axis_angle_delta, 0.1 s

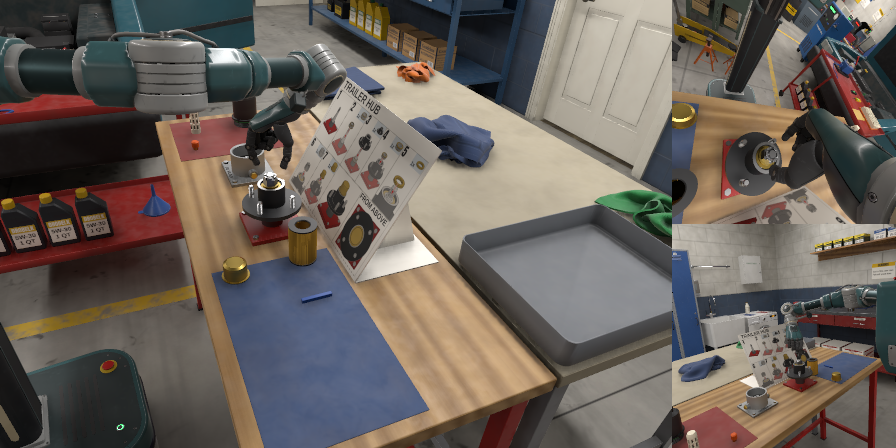R 558 -171 162, 1 1 -100, -77 64 0, 27, tips 15 18 124, 15 76 126, 7 43 74, -10 40 66, -21 39 59. Base. Camera 236 -1024 633, 41 71 -57, 88 -47 4

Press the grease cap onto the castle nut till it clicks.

position: 0.0 0.1 -0.1; rotation: -0.02 0.01 1.00 27.5; thumb: 0.0 0.0 0.0; index: 0.0 0.0 0.0; middle: 0.0 0.0 0.0; little: 0.1 0.0 -0.1
